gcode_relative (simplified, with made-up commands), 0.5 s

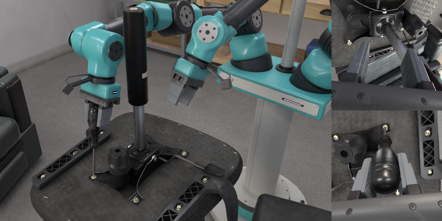R 894 -114 963, 28 4 -96, 13 -99 0, 33. L 720 16 1000, 47 -13 -87, 88 8 47, 49. Camera 1319 519 1450, -63 -57 -53, -67 74 0

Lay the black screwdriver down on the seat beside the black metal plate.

T1 G91 G1 X-4.4 Y-5.4 Z16.1 A-0.8 B-0.6 C-0.4 S0.0
T2 G91 G1 X-40.5 Y-18.7 Z5.0 A-4.2 B2.9 C-7.5 S45.2
